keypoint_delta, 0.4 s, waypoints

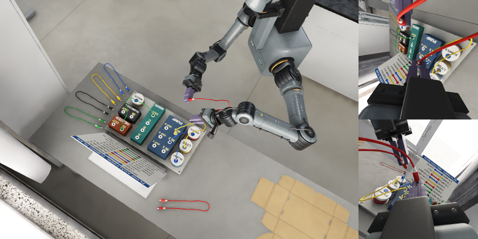R 94 1264 703, -30 1 -95, -69 -69 21, 4. L 126 1257 588, -66 70 26, 64 71 -30, 11. Base. Camera 2249, 4 91 42, 100 -4 0

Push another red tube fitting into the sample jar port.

R484527512514491497512509496 L507523501504500502513521472 B500500500
